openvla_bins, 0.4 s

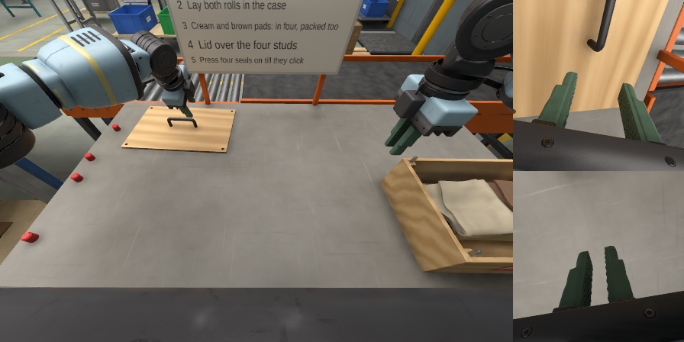R 292 -54 386, 0 61 79, -2 79 -61, 15. L -222 -214 612, 2 22 97, 6 -97 22, 45. Base. Head 0 53. Camera 479, 0 -60 -80

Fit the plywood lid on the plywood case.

128 128 128 128 128 128 35 128 128 128 128 128 128 104 132 151 128 128 128
